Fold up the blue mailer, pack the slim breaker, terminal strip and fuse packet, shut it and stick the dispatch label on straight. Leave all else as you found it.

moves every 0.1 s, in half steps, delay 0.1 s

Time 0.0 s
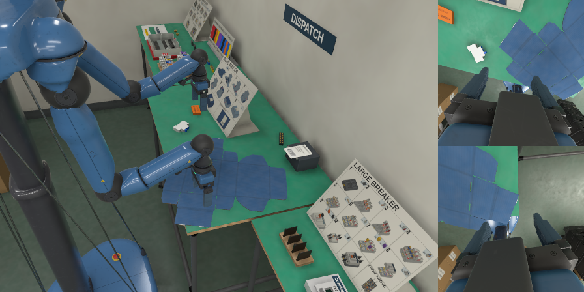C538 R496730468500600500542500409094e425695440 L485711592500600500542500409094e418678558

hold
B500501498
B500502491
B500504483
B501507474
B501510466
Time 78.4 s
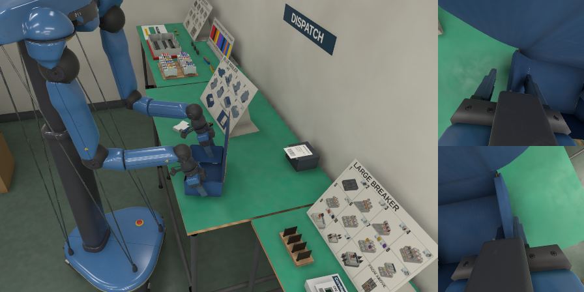C538 R497766504539592499498500400014e396707489 L503757562536593499498500400062e408706591

hold
hold
L501502503500500500460
L500500506502500501471
L500500511
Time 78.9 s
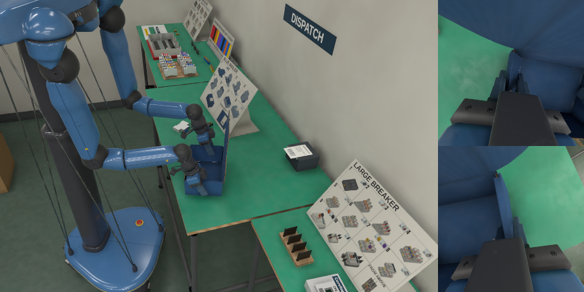C538 R498765504539592500499500400014e396707489 L503757561536593498498498400021e408706591

L497504508503500499500
L486524504505500493500
L474542502504500489500
L471552498504500495500
L479554499
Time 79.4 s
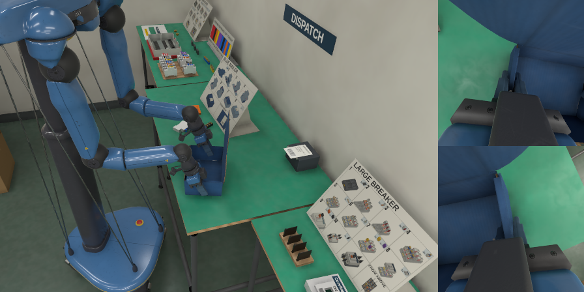C538 R498766505539592500499500400014e396707490 L502759562541591497498498400015e404707593

L490554499503500503494
L492554497
L494550498
L497550497
L499548497499502497504
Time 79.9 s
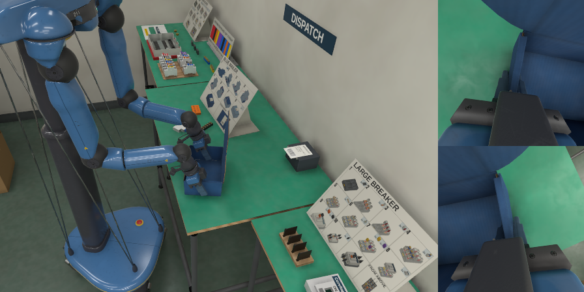C538 R497765504539592500498500400014e397707490 L499766562539592500499500400015e403707593

hold
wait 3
R505506498499500496522 L499544497499502496540
L499544497499502496540
L499544497499502496540
L499544497499502496540
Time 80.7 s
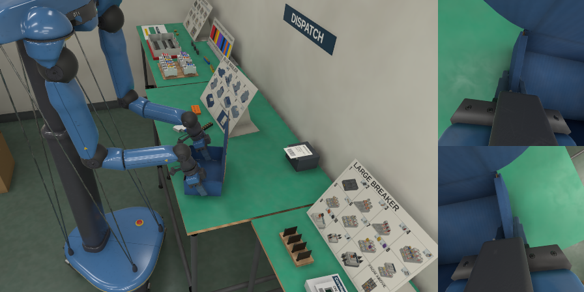C538 R497765504539592499498500400014e397707490 L499766562538592499499500400014e404707592

L501542498503500492540
L502542501503500492500
hold
L502542501
hold
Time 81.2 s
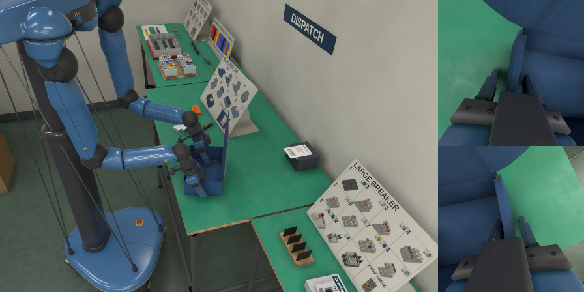C538 R497765504540591499498500400036e396707489 L499766561537593497497498400054e404707592

hold
R503486499 L501516503
R498448499 L497474501
R498414499 L496428501
R491404497 L493398502
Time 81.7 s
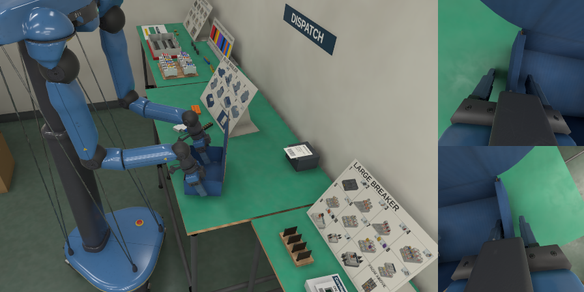C538 R497760504540591499498500400036e395707489 L499764561536593498497499400068e403707593

R478418479499500502500 L490404522499492496500
R467444450501500504500 L495430556497482503500
R462468427501500504500 L494462583496472511500
R461482412498500506500 L487490604495464513500
R504502501500500500500 L503502497500502500495
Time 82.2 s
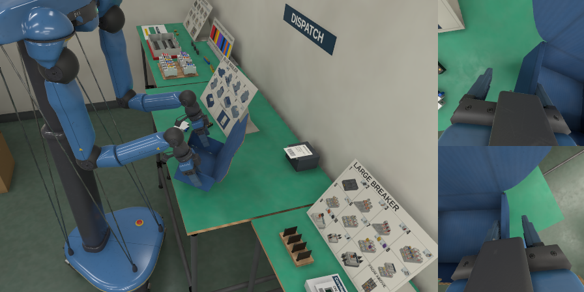C538 R491741497539592501498502400055e391707488 L496743568535593498507495400086e402707594

R509504518 L509502480501506496500
hold
hold
hold
hold
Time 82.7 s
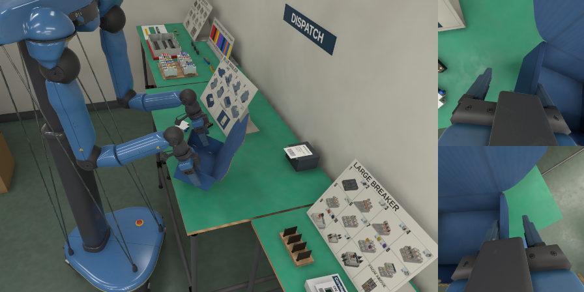C538 R492741498539592500497502400049e392707488 L496742567535594498505495400080e402707594

hold
R501510490499498496500 L504510512499494496500
R505516491498498489500 L506520513498494489506
R506522494497496480506 L507530515497494480500
R506528494494496475500 L509536516494494475500
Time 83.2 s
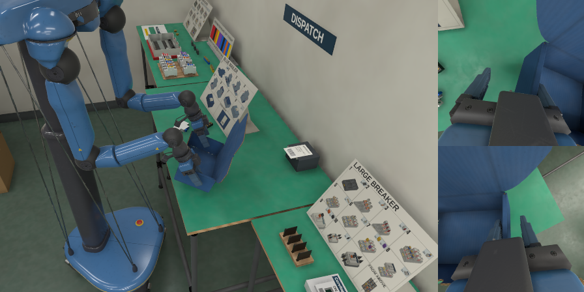C538 R492742498542591501498502400040e390707488 L496744567538593497506494400085e399707594

R506530494495496473500 L507540515495494473500
R506530494495496473500 L507540515495494473500
R506532494494494475500 L509540516494494475500
R506530494493494476500 L508536513495494477500
R503526492496496486500 L504530512496494486500
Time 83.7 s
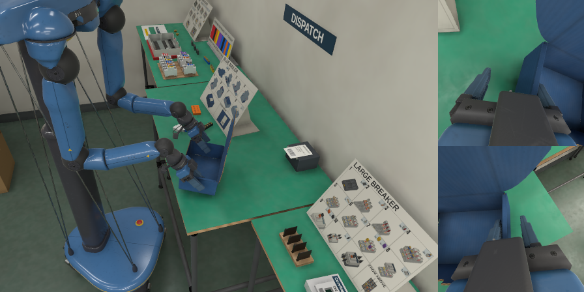C538 R495749499564577498500497400040e379707486 L498754568560580494506488401085e388707599

R496524492 L502526513
R494522492 L502520511
R496518492 L502516511
hold
L500506511
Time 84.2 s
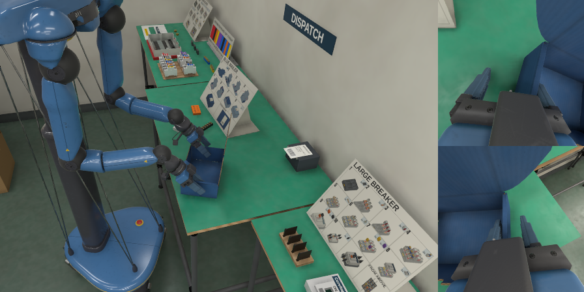C538 R496754500569573497501496400040e377707486 L499760568565575493506486401085e386706599

hold
hold
R497502497498498499510 L498502493500498500490
R497500501498498499504 L498500476
R499496508 L497494465500498500486
R500490511 L497490465
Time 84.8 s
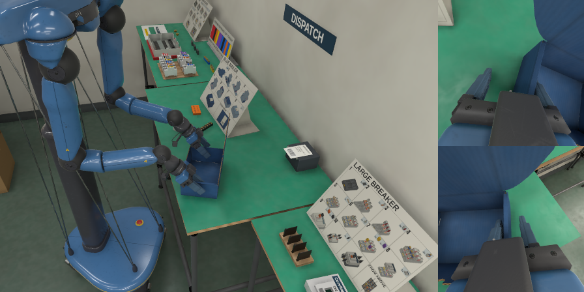C538 R496755500569572497501495400036e377707486 L498760566566575494507486401081e386706600

R502490507 L499492478
R501494504 L500494494
L500496500
R499498502
hold
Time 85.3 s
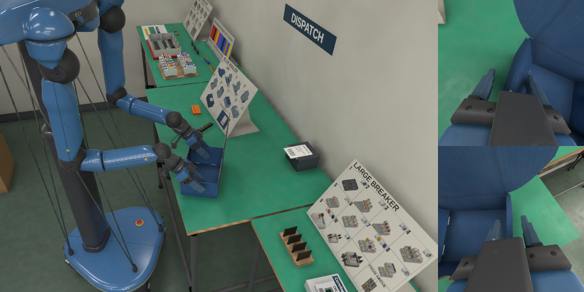C538 R496753501569572497502495400044e377707485 L498758561566575494507486401068e388707600

hold
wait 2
L497500501
L495498502
L496498501
hold
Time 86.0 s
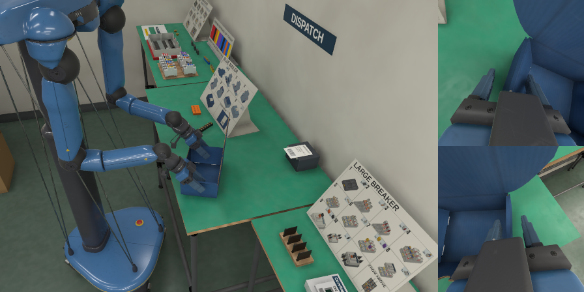C538 R496753501569572497502495400044e377707485 L497758561566575494507486401068e388707600

hold
hold
L502504501503506510460
L503508499507512517460
L505508498510512518460
L505508498510512518500
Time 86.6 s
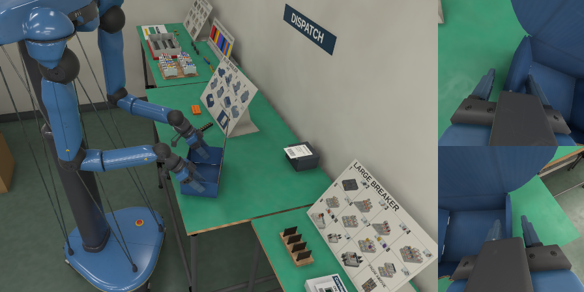C538 R496753501569572497502495400044e377707485 L497758561560579493504489401068e390707599

L504510499510514518460
L504510501510514518461
L504510499510512518500
L504512499509510518500
L503516499505506510500
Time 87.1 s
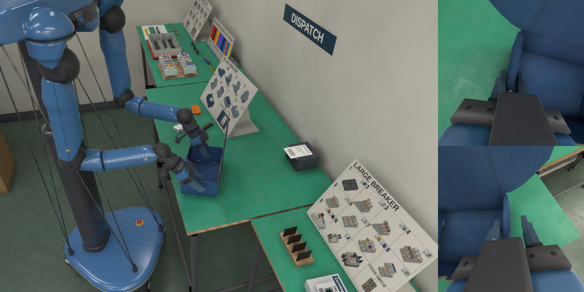C538 R496753501569572497502495400044e377707485 L499761560545589495492498400016e399707594

L500522500
L500522500
hold
R504502499 L500520500501500503504
hold
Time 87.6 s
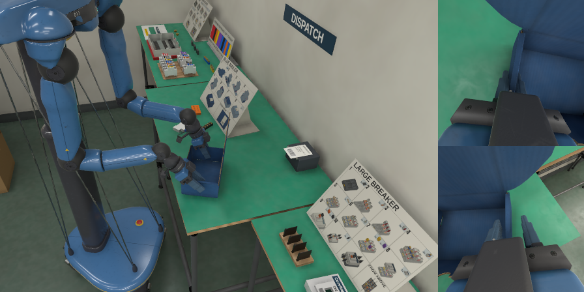C538 R495752501569572497502495400044e377706486 L499762560541591496490500401013e402707593

hold
hold
hold
hold
hold
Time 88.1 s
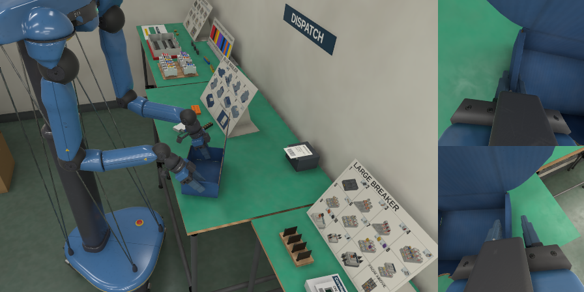C538 R495753501569572497502495400044e377707486 L499763560540591496490500401013e402707593

L500524500
L500534500
L500538500
L498540499
L500544500
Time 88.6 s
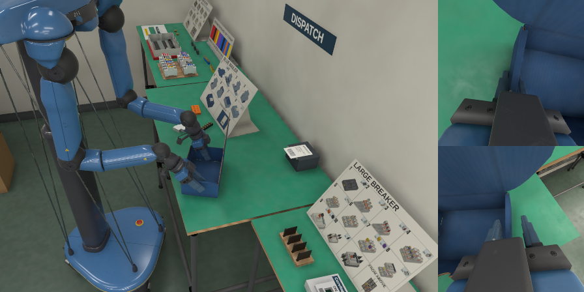C538 R495752501569572497502495400044e377706486 L499765561540592496490500400014e402707593

L500546500
hold
hold
L500542500499500497540
L502542501499500497540
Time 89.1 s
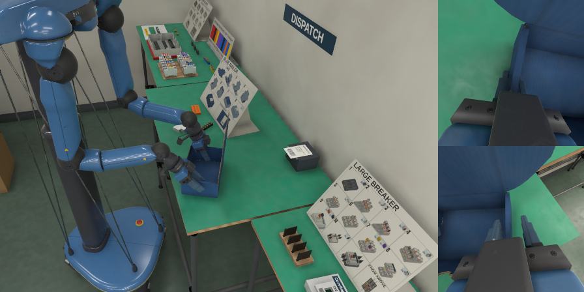C538 R495752501569572497502495400044e377706486 L499766560539592496490500401013e403707593

L502542501499500497540
L502542501499502496540
L502542501499500496540
L501540503499500496538
hold
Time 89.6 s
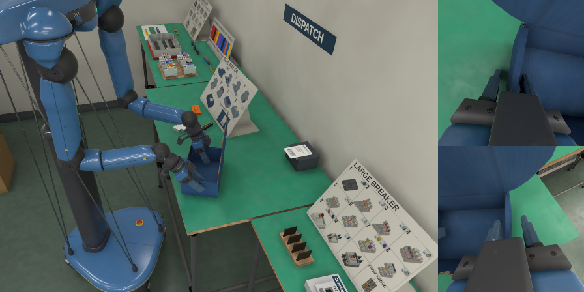C538 R495752501569572497502495400044e377707486 L499766560537593495489499401051e404707593

hold
L505534504501498492500
L505514504
L504496501
L504492501
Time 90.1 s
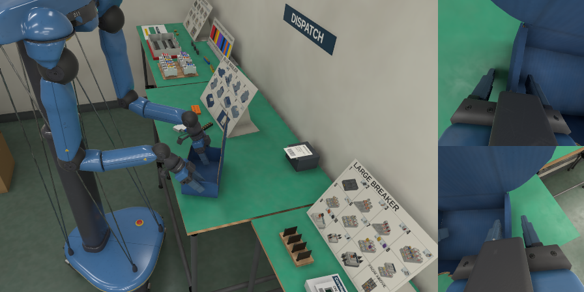C538 R495753501569572497502495400044e377707485 L499766560537593496489500401068e404707593

hold
hold
hold
hold
hold
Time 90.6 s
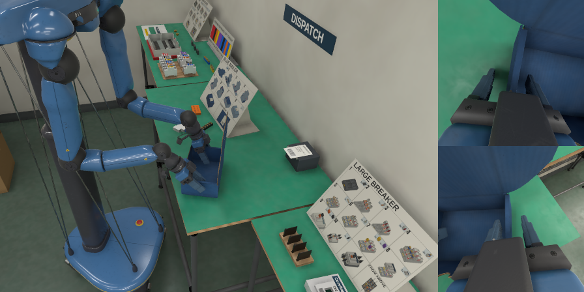C538 R495752501569572497502495400044e377707485 L499765561540592496490500401068e402707593

hold
L503500499
hold
hold
hold
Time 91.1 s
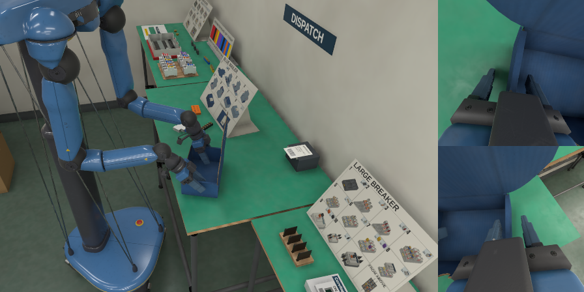C538 R496753501569572497502495400044e377707486 L499765560540592496490500401068e402707593

R489466496501502503500 L496458501
R477436488502502507500 L493414502
R464446464502506518500 L492402512499496502500
R455468440505508527500 L493412527499490504500
R453480428506510532500 L499442557497480508500
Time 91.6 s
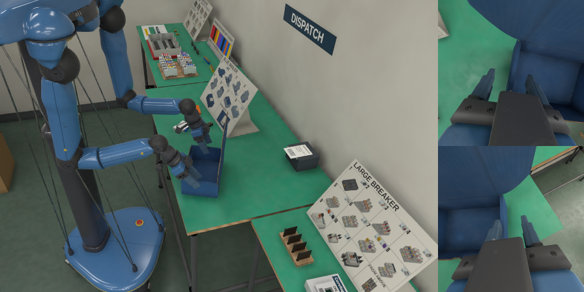C538 R491743497564577497500496400044e375706486 L498750562540592496491500400068e401707594

R452486426505512535500 L499476587495468513500
R451486428505512535500 L485502598495462515500
R452486432505510534500 L468514597493462514500
R470492458503506520500 L455520592493462514500
R489498483 L447522590495462515500
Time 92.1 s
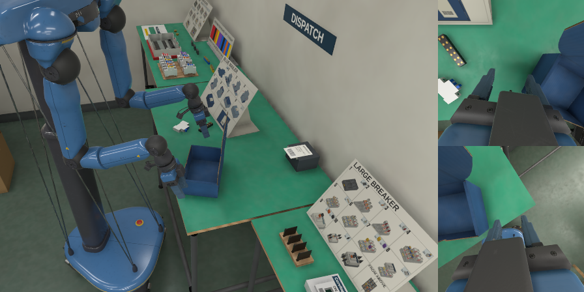C538 R477738477535593497490501400044e380707489 L493745586528596501523494403068e400707595

R497500497499502502500 L448524588497462516500
L451524587495464513500
L448524588495462515500
L450524588495462515500
L450524588495464515500
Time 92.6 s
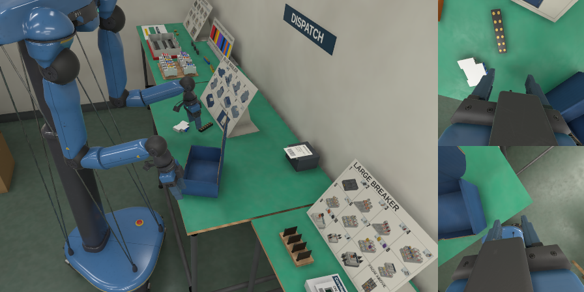C538 R476738476534594497489500401044e381707489 L478751610514599503557494418068e393707595

L449522586495464513500
L451520578497466514500
L459518568498470512500
L473512548497480509500
L487506525498490506500
